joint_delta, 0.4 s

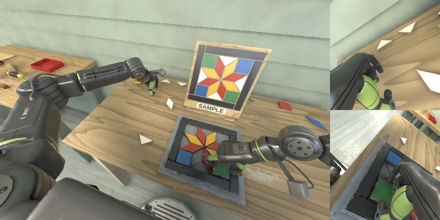R joints 104 57 -118 130 110 -41 -29, 295 -110 25, -12 0 -99, 1 100 0, 29, tips 16 18 108, 16 78 108, 7 45 64, -10 42 57, -22 41 52. L joints 82 52 -85 93 59 -60 56, 594 259 39, 1 -12 -99, -99 -11 0, 26, tips 17 -19 106, 17 -76 107, 7 -44 74, -10 -40 66, -21 -39 60. Torso joints 348. Base. Camera 97 27 476, 64 23 -73, 33 -94 0

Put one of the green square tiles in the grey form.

R506498492502500507502484t500513496i502485495m500500499r500500500l500501499 L524419478275432416695500t500500500m500500500r500500500l500500500 B500500500
